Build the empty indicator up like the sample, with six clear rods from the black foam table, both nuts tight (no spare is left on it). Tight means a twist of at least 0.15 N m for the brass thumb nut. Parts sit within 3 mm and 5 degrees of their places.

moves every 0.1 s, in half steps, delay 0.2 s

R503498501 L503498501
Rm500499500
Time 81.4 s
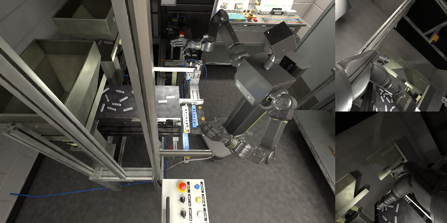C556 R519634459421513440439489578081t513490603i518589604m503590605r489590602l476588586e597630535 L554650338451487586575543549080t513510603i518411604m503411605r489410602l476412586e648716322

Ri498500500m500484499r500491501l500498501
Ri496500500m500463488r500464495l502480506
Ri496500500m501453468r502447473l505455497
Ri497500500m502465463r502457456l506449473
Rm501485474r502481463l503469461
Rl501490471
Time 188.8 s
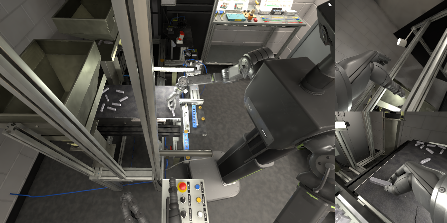C556 R515718404512583445402501480000t512530604i513549606m506537557r492534552l483534547e602660427 L496584260469487594584543533080t513510603i518411604m503411605r489410602l476412586e585650226

R522450495531502502500t501508498i501491497r499500498l500500498
R527460493541502504500t502509497i502490496
R529468492545504504500t502511497i502489496m500501498r500501498
R529472492546504506500t502512496i502488496l500501499
R529476492546504506500t501513496
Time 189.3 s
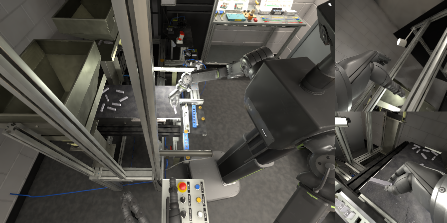C556 R519709404509594466402503482001t513529605i514548605m506537554r492534549l482534544e610654432 L496584260469487594584543533080t513510603i518411604m503411605r489410602l476412586e585650226

R529478492548504505500i502487495m500500499r500501499l500501499
R529482492548504505500
R531484491548506505500r499501499
R530484494548506505500
R530486494550506505500
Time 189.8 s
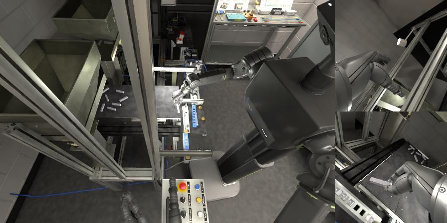C556 R525706403505600497401504487001t513529605i513548606m506538553r492535548l482535543e617655429 L496584260469487594584543533080t513510603i518411604m503411605r489410602l476412586e585650226

R530488494550504505500
R532492493550504505500
R530494494550504505500
R530496494550506505500
R530498494550506505500
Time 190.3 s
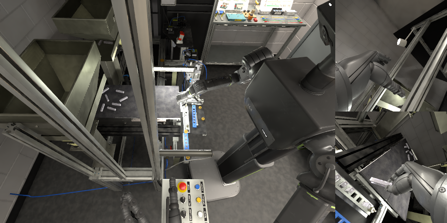C556 R530704403502595531400504491001t513529605i513548605m506537553r491535548l482535543e622659421 L496584260469487594584543533080t513510603i518411604m503411605r489410602l476412586e585650226

R530500494548506505500
R529502492548504505500e525522437
R530504494548504505500e531524421
R530508494550504505500e532522417
R530512494550506505500
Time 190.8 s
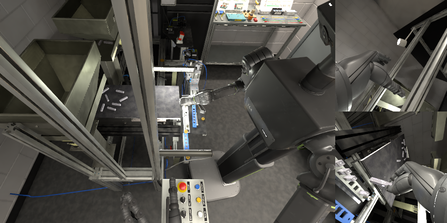C556 R536704403500580560400503496001t513529605i513548605m506537553r491535548l482535543e627663410 L496584260469487594584543533080t513510603i518411604m503411605r489410602l476412586e585650226

R528516494547504504500
R524528496541504504500t502512496i502489496r500501499l500500499
R519544498531502502500t502513496i502488496
R513554499520502502500t502512496i502489496
R508556499t502513495i502488495
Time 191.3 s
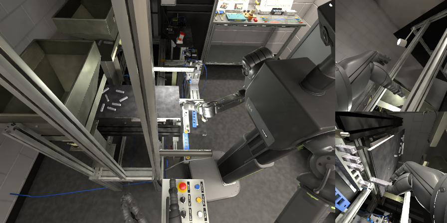C556 R540708403500561579400501500001t513529605i513548606m506537553r491536547l482535543e631666399 L496584260469487594584543533080t513510603i518411604m503411605r489410602l476412586e585650226

R506550499t502513496i502487495
R504538500
R503524501
Rt501509497i501491497
R501504502t501506498i501494498r500500501l500500501
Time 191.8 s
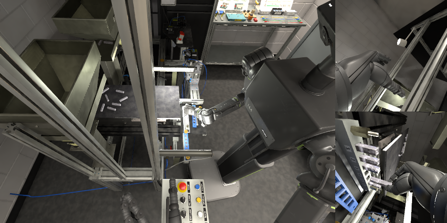C556 R541717403500557582400500500001t513529605i513548605m506537553r491536547l482535542e629667397 L496584260469487594584543533080t513510603i518411604m503411605r489410602l476412586e585650226

Rm500500502r500499502l501499502
hold
Rr500499502
hold
R503500503501498502500
R502500504499498503500
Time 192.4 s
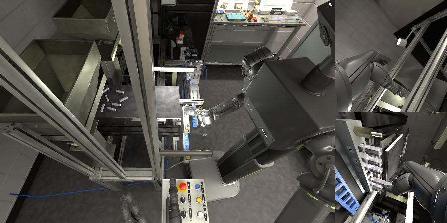C556 R541717403500557582400500500002t513529605i513549606m506537555r492535549l482534544e629667397 L496584260469487594584543533080t513510603i518411604m503411605r489410602l476412586e585650226

R502504504
R502508504
R503512501
R503514501m500499501l500500501
R503514501
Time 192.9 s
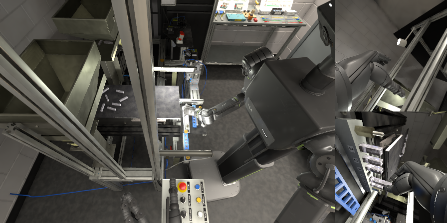C556 R541719403499558582400499499002t513529605i513549606m506537555r492535550l482534545e629667398 L496584260469487594584543533080t513510603i518411604m503411605r489410602l476412586e585650226

R501514502
R501514502
R501514502
R503514501
R503514501
